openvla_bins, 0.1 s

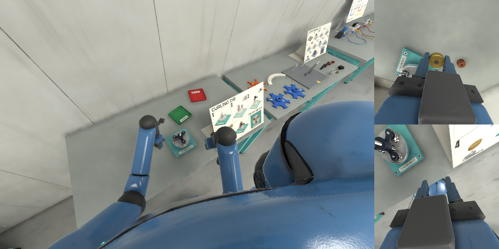R 129 111 725, -6 30 95, 98 -16 11, 44. L -172 116 800, 0 55 84, -80 -50 32, 37. Base. Camera 820, 0 -57 -82

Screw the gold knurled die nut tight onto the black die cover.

128 128 128 128 128 128 119 140 117 122 132 127 126 74 128 128 128
